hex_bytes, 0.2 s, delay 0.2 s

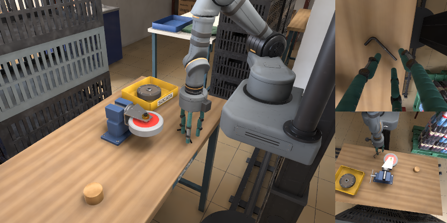R 102 617 770, 0 100 0, 97 0 26, 53. Base. Camera 649, 1 55 83, 100 -2 0

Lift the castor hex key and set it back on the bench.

8027FC86D800800800CF3800800800
